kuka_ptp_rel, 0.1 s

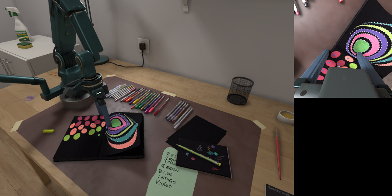R joints 2 16 139 6 19 -74, 210 -38 20, 12 3 -99, 92 -39 9, 77. Camera 626 -341 434, -48 68 -56, 82 57 -2

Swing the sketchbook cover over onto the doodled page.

PTP_REL {A1 -0.63, A2 0.90, A3 -1.87, A4 -1.84, A5 2.84, A6 1.85}
GRIP(72.0)
